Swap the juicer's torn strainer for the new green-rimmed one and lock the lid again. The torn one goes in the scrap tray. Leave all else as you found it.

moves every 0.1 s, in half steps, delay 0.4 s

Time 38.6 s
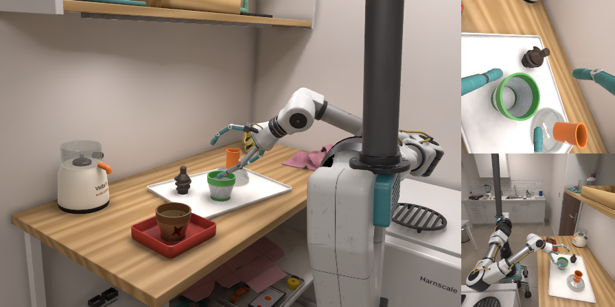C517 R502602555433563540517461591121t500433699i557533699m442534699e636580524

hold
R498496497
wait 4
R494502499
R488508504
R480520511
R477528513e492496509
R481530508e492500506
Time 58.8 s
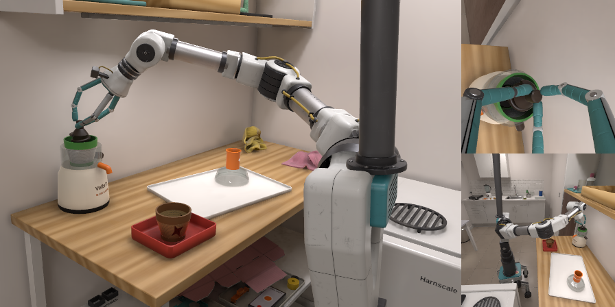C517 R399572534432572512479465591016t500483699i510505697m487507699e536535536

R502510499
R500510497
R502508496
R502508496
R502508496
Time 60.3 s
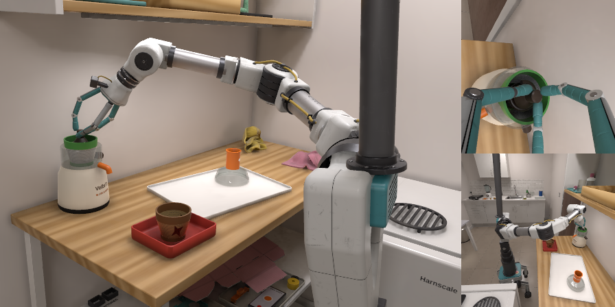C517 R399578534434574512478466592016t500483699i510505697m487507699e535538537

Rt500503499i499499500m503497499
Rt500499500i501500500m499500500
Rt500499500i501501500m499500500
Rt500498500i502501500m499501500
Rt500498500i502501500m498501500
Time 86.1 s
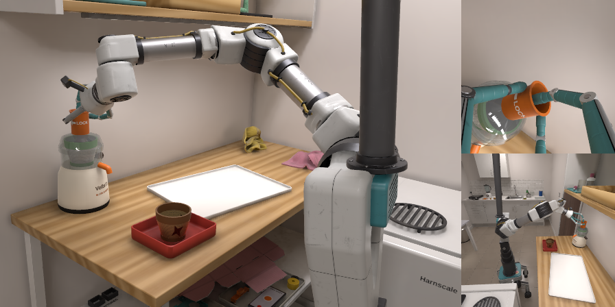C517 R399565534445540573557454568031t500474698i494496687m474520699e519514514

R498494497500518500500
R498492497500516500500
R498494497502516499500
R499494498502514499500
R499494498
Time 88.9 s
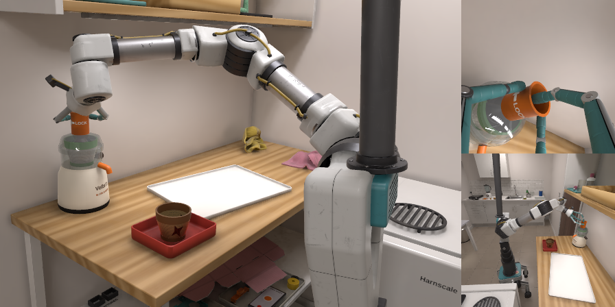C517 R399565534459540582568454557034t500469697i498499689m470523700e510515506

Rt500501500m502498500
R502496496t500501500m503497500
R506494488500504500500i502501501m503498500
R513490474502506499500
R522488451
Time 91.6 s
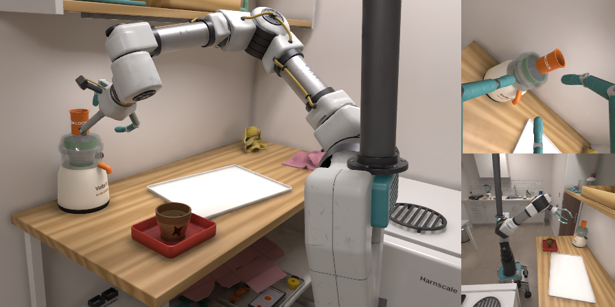C517 R423563503452548573558455568081t500453699i541524700m459524700e521505508

done
